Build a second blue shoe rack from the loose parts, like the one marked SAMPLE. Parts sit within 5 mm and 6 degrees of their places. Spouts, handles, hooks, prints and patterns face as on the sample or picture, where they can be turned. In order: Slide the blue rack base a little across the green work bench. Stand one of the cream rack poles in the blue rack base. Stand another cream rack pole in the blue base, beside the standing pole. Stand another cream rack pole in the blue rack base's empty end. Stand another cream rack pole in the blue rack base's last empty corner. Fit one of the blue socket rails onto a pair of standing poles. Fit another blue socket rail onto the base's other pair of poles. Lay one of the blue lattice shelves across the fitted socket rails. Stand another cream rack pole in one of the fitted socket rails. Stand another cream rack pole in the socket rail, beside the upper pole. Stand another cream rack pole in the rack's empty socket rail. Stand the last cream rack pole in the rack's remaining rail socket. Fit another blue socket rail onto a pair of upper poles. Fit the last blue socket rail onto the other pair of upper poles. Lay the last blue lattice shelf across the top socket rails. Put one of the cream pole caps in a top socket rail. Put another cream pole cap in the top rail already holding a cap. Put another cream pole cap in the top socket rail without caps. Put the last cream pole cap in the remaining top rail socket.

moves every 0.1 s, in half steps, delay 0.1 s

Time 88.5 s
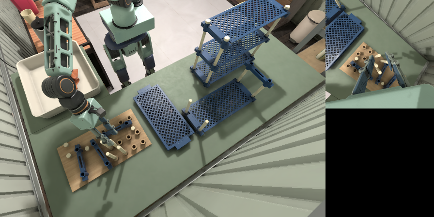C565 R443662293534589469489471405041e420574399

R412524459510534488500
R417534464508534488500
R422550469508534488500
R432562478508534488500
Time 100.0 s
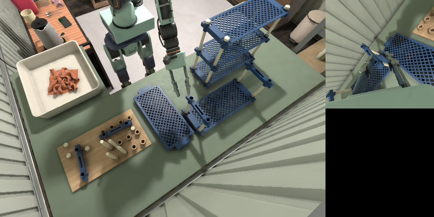C565 R524667354528566430408539500040e479547442

R471516535493526477500
R473520536493526477500
R477524536493524477500
R481528535493524475500
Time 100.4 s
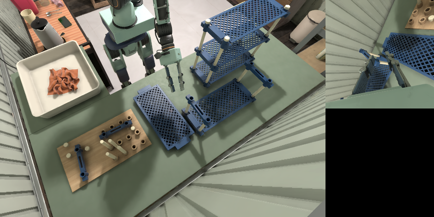C565 R517671362525557422418556514040e481548442

R485534534493526475500
R488538531493526477500
R492540530493526477500
R498540527493524477500
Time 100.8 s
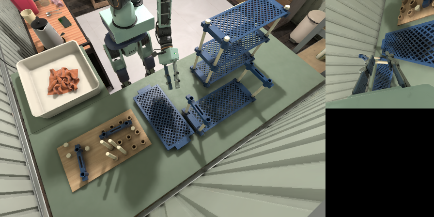C565 R514678368520549415432569524040e492556439

R499542525495526475500
R501542522495526477500
R503544522493526477500
R505544522493526477500
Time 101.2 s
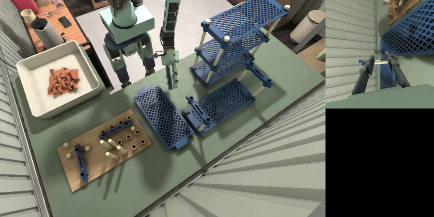C565 R514688375510541409454583533040e505569437

R506542519495528477500
R506542519495528477500
R508544517495526477500
R507546515495526477500
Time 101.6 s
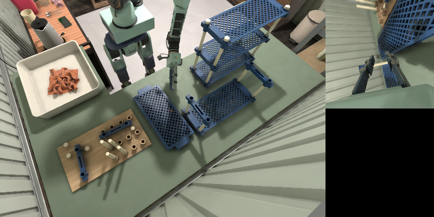C565 R515697379498536407478591536040e514583436

R507544513495526478500
R504546511495526478500
R503546505496522480500
R502540498497514486500
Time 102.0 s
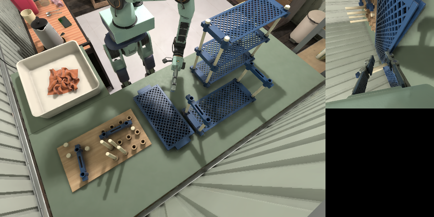C565 R516707382485534407500594534040e520595436

R501534494498508492500
R501518494
hold
hold
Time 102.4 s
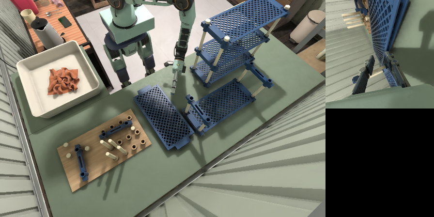C565 R517713381481533408507594533040e522603434

R495516497502498500500
R491532494
R490532490
R493522487
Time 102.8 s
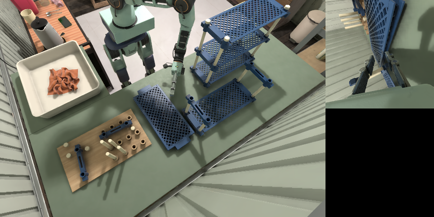C565 R515718380482534408507594533040e522606434

R493512485
R493506487
R491504488
R491504488
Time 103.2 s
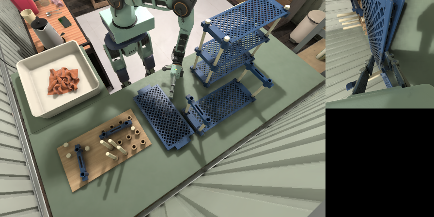C565 R514720377482534408507594533040e522609432

R493504487
R493502487
R496500493492500502500
R498496500482500504500
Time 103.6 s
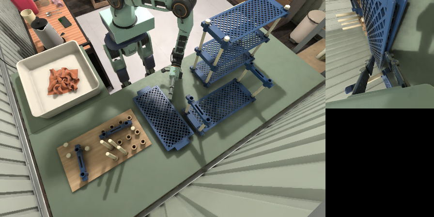C565 R512721374482533407507594533040e522609430

R501494504478498505500
R498494498480500504500
R490496484486500503500
R484500471
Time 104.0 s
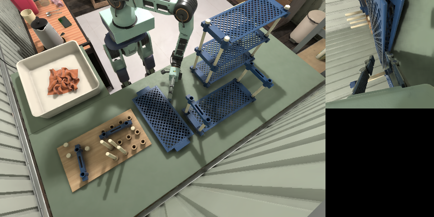C565 R512720374482519404504598519040e525618434

R480500465498500500500
R481500469
R490500482
R494500493
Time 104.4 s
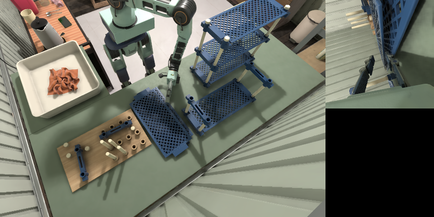C565 R508720367482517403503599517040e524620432

hold
hold
R502502498510498498500
R501504496520496496500
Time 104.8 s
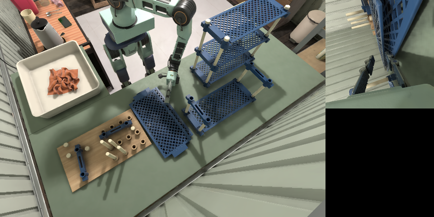C565 R507720366482518403503598518040e523620431

R501502494523498495500
R499504494522500495500
R496504491512500498500
R493502487
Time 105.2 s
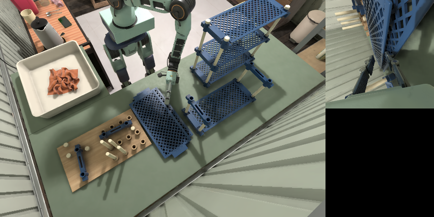C565 R507720365484534407506594533040e520610427

R494500491492500502500
R497496496482500504500
R500494502478500505500
R500494502480500502500
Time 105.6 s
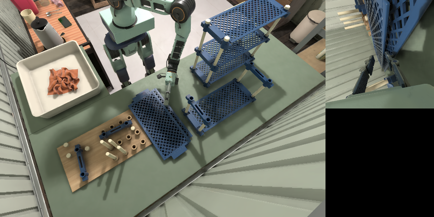C565 R506720363484526405505597525040e520613427

R500496502488500501500
hold
hold
R502502498508500500500
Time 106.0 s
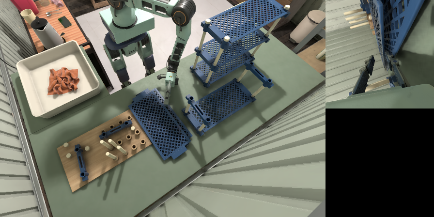C565 R506719364483519403504598518040e522619430

R501506496518500498500
R499506494522500495500
R499504494520500496500
R496502491512500498500
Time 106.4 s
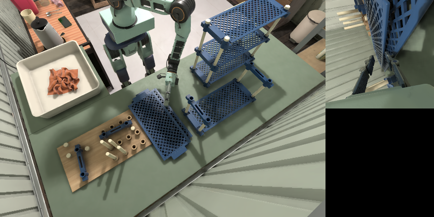C565 R506720363484531406506595530040e520612427

R493502485
R494500489492500502500
R497498496482500504500
R498496502480500504500
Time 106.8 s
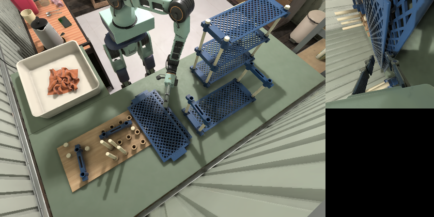C565 R505720361484530406506595529040e519611425

R500494500480500504500
R498496500486500503500
hold
hold
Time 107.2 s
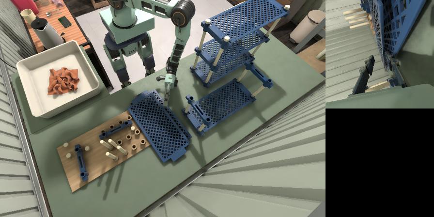C565 R505720361483518403503598518040e522619428

hold
R492498493
R485498487
R477498480
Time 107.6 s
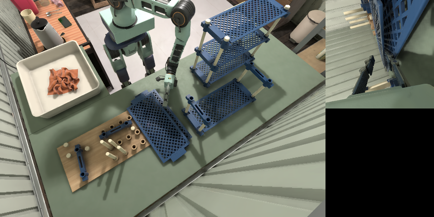C565 R504719360483518403503598518040e522619428

R475498479
R473498477
R475500479
R483500487
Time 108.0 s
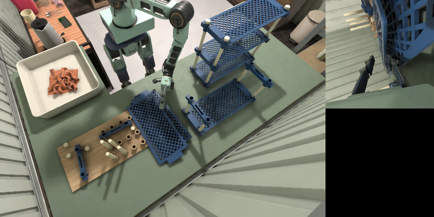C565 R499719355483518403503598518040e520619425

hold
hold
hold
hold
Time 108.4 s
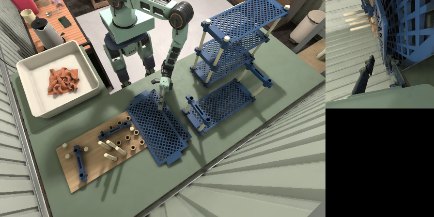C565 R497719354483518403503598518040e519619424

hold
hold
hold
hold
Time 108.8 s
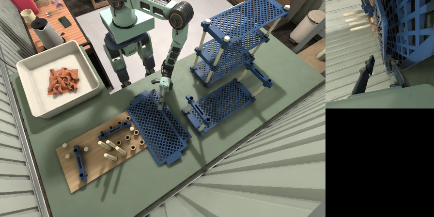C565 R497719354483518403503598518040e519619424

hold
hold
hold
hold
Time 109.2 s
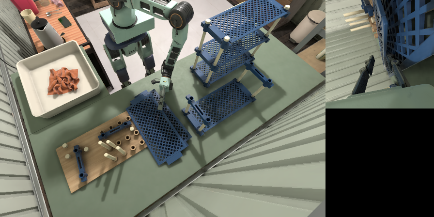C565 R497719354483518403503598518040e519619424

hold
hold
hold
hold
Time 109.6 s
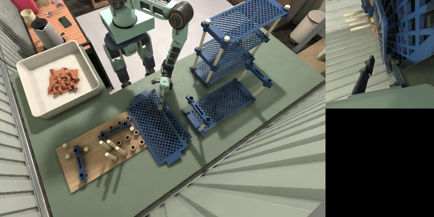C565 R497719354483518403503598518040e519619424

hold
hold
hold
hold
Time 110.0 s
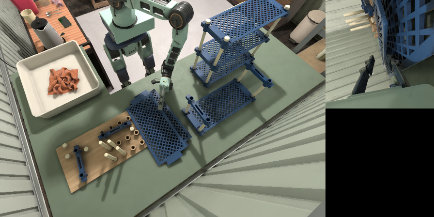C565 R497719354483518403503598518040e519619424

hold
hold
hold
hold
